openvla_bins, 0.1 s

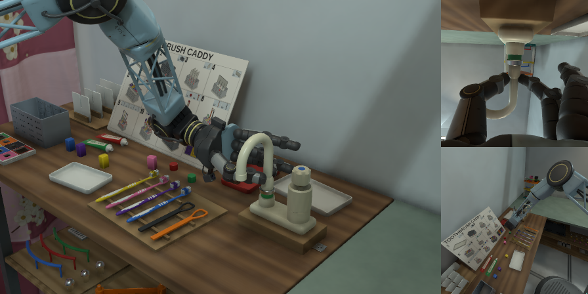R 91 54 1178, 75 43 -50, 65 -35 68, 15, tips 0 -21 175, 30 95 176, 0 17 178, -30 97 176. Camera 683, 0 -90 -44

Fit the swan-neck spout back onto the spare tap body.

128 128 128 128 128 128 32 128 126 128 128 129 128 128 130 128 128 129 128
